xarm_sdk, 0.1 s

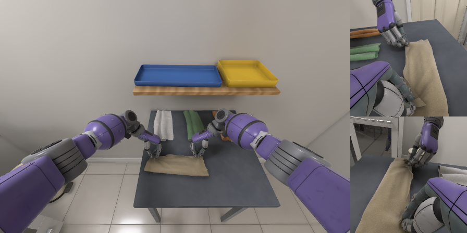R 467 -114 37, -42 0 -91, 23 97 -11, 0, tips 15 44 122, 21 56 125, 5 54 124, -13 51 122. L 465 105 29, -43 0 -90, -24 96 11, 0, tips 16 -44 122, 20 -57 125, 4 -53 124, -13 -51 122. Base. Head 0 45. Camera 131 0 632, 71 0 -70, 0 -100 0
right.set_servo_cartesian([467.2, -114.4, 36.8, -173.3, -24.2, 163.9])
right.set_gripper_position(0)
right.move_thumb(15.3, 43.7, 122.4)
right.move_index(20.7, 56.1, 125.0)
right.move_middle(4.6, 53.9, 124.3)
right.move_ring(-12.5, 50.9, 121.9)
left.set_servo_cartesian([464.6, 105.1, 29.3, 172.9, -24.8, -163.1])
left.set_gripper_position(0)
left.move_thumb(16.0, -44.3, 122.0)
left.move_index(20.5, -57.3, 125.2)
left.move_middle(3.9, -53.4, 123.8)
left.move_ring(-12.8, -51.4, 121.8)
base.move(0.0, 0.0, 0.0)
head.move(0.0, 44.7)

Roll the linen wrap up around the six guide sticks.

right.set_servo_cartesian([468.1, -113.5, 27.9, -172.6, -24.5, 163.6])
right.set_gripper_position(5)
right.move_thumb(16.4, 51.9, 119.3)
right.move_index(20.2, 48.4, 122.1)
right.move_middle(4.7, 52.3, 123.6)
right.move_ring(-12.5, 51.7, 121.9)
left.set_servo_cartesian([465.3, 105.5, 26.0, 172.7, -24.9, -163.1])
left.move_thumb(17.2, -54.2, 118.0)
left.move_index(20.4, -48.1, 122.0)
left.move_middle(4.1, -52.0, 123.2)
left.move_ring(-12.8, -51.8, 121.8)
base.move(-0.2, 0.0, 0.0)
